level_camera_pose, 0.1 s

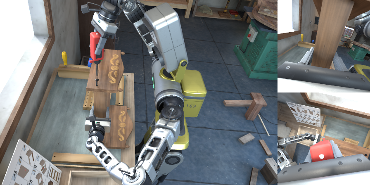R -111 528 824, -31 93 -19, -51 1 86, 42. L -90 869 825, -1 0 100, 100 0 1, 60. Base. Camera 1166, 7 67 74, 99 -11 0
R472632456469593481449501586042 L478717456499500600600500501060 B500500500

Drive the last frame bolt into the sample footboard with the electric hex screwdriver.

R472629456469593481450501586032 L478717456500500600600500500049
